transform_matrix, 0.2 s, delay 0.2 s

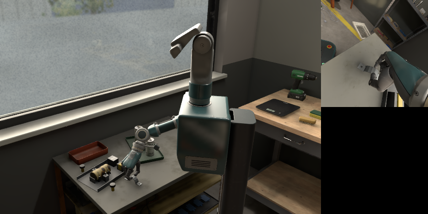R 365 -301 846, -1 -1 -100, 46 89 -1, 8, tips 18 30 107, 18 62 108, 6 45 63, -10 43 56, -22 42 51. Base. Camera 31 973 1800, 14 -91 -39, -99 -16 1
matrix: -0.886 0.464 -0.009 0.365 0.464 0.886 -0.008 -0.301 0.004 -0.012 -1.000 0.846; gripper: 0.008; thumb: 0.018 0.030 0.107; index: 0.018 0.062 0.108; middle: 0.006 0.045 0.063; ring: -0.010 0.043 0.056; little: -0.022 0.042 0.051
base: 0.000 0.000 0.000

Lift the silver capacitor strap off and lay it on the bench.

matrix: -0.886 0.464 -0.008 0.365 0.464 0.886 -0.008 -0.301 0.003 -0.011 -1.000 0.838; gripper: 0.000; thumb: 0.018 0.034 0.104; index: 0.019 0.055 0.105; ring: -0.010 0.042 0.056; little: -0.021 0.042 0.050
